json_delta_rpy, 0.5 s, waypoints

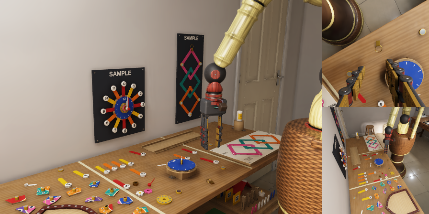R 358 287 156, 1 -1 -100, 36 93 -1, 44. Base. Camera -344 1097 527, 77 -60 -21, -62 -79 1

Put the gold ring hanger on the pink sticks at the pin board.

{"arm": {"position": {"x": -7.8, "y": 21.2, "z": -79.8}, "rotation": {"roll": 0.5, "pitch": 0.5, "yaw": -0.6}}, "base": {"forward": 0.2, "left": 0.1, "turn_left": 0.0}}
